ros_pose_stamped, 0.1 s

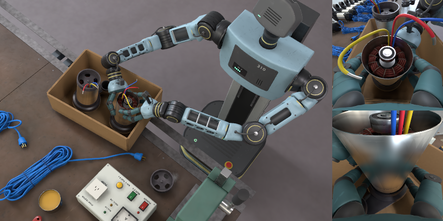R 504 -345 95, 47 75 -46, 88 -45 15, 85, tips 18 -51 131, 19 50 131, -19 47 131, -19 -47 131. L 498 -313 159, 23 -85 -48, -97 -19 -13, 87, tips 18 51 131, 19 -52 131, -19 -48 131, -19 46 131. Camera 1054 205 1506, -41 -25 -87, -63 77 7
right_pose: {position: {x: 0.5035, y: -0.3453, z: 0.0951}, orientation: {x: -0.709, y: -0.479, z: -0.473, w: 0.213}}
right_gripper: {position: 0.0850}
right_thumb: {thumb_x: 0.0184, thumb_y: -0.0509, thumb_z: 0.1309}
right_index: {index_x: 0.0186, index_y: 0.0503, index_z: 0.1311}
right_middle: {middle_x: -0.0186, middle_y: 0.0468, middle_z: 0.1314}
right_ring: {ring_x: -0.0186, ring_y: -0.0467, ring_z: 0.1314}
left_pose: {position: {x: 0.4981, y: -0.3132, z: 0.1592}, orientation: {x: 0.641, y: -0.574, z: 0.427, w: 0.277}}
left_gripper: {position: 0.0869}
left_thumb: {thumb_x: 0.0185, thumb_y: 0.0507, thumb_z: 0.1307}
left_index: {index_x: 0.0186, index_y: -0.0524, index_z: 0.1313}
left_middle: {middle_x: -0.0186, middle_y: -0.0478, middle_z: 0.1313}
left_ring: {ring_x: -0.0186, ring_y: 0.0465, ring_z: 0.1313}

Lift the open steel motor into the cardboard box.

right_pose: {position: {x: 0.5009, y: -0.3452, z: 0.0964}, orientation: {x: -0.706, y: -0.481, z: -0.474, w: 0.212}}
right_gripper: {position: 0.0702}
right_thumb: {thumb_x: 0.0187, thumb_y: -0.0221, thumb_z: 0.1290}
right_index: {index_x: 0.0186, index_y: 0.0058, index_z: 0.1240}
right_middle: {middle_x: -0.0186, middle_y: 0.0054, middle_z: 0.1233}
right_ring: {ring_x: -0.0186, ring_y: -0.0052, ring_z: 0.1242}
left_pose: {position: {x: 0.4953, y: -0.3099, z: 0.1603}, orientation: {x: 0.640, y: -0.572, z: 0.432, w: 0.278}}
left_gripper: {position: 0.0722}
left_thumb: {thumb_x: 0.0187, thumb_y: 0.0200, thumb_z: 0.1280}
left_index: {index_x: 0.0186, index_y: -0.0081, index_z: 0.1251}
left_middle: {middle_x: -0.0186, middle_y: -0.0075, middle_z: 0.1251}
left_ring: {ring_x: -0.0186, ring_y: 0.0059, ring_z: 0.1240}
